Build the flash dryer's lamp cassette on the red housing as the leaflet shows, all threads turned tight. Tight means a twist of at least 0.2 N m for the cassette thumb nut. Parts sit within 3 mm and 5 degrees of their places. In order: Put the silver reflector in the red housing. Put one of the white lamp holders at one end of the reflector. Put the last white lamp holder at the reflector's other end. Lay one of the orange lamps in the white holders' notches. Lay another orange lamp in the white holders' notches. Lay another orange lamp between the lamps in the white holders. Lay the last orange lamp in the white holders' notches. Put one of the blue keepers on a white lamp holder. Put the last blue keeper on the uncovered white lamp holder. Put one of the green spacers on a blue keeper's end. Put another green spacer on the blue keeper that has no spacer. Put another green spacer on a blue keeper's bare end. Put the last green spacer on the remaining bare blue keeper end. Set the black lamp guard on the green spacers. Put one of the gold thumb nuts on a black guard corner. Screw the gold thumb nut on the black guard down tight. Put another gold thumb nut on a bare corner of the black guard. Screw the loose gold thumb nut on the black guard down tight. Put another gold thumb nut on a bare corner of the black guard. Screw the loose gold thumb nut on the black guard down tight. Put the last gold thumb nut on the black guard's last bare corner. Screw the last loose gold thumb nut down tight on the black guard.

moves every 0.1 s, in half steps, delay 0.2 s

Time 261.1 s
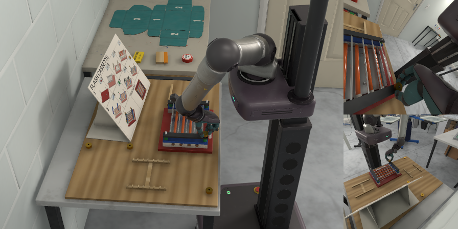C539 R534814598501600500578499563016t514530624i524562625m506560624r490540563l479540556e539687539

Rl500500498
Ri498486495r500501497l500500498
hold
R501500502500502500500l500501498
R501500502500512500500t503524491i497485494m499490495r499501498
R501500502500526500500t503521493i498486495m499492496
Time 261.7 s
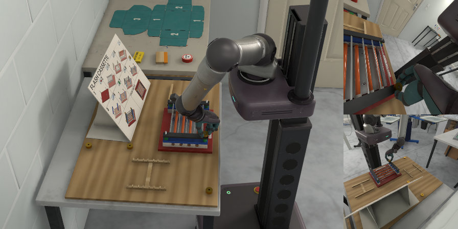C539 R534814598501600501578499563017t514530624i524562626m506560625r491541558l479541553e539687539

R501498502498538501500r499501499
R501498502498544501500r500502499
R501498502500544500500
R502500501500544500500t507524492i496486495m500489496
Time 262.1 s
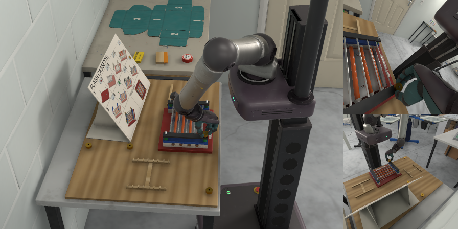C539 R534814598501600501585499553016t513530624i525561626m506561624r490542556l478542551e536688541

R502500501500544500500t509527490i496485494m500487495
R502498501498546501500t510530488i496483493m500486494
R502498501498546501500
R501498502501546502500t510530488
